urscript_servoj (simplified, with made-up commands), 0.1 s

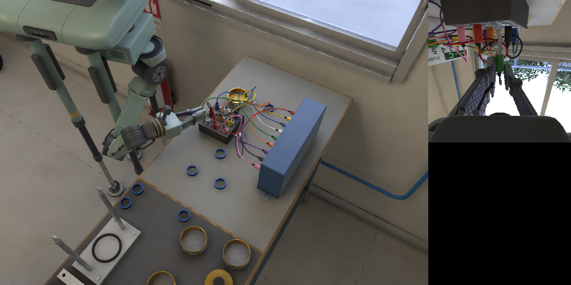R joints 116 44 -48 130 131 -84 148, 491 -168 1017, 65 75 -14, -76 65 0, 13. Torso joints 590. Base. Camera 808 -895 1963, -20 54 -82, 95 31 -3
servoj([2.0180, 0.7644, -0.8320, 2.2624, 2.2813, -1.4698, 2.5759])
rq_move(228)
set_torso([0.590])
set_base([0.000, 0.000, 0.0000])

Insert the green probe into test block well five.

servoj([2.0188, 0.7549, -0.8523, 2.2746, 2.2608, -1.4637, 2.5747])
rq_move(254)
set_base([0.000, 0.000, -0.0001])
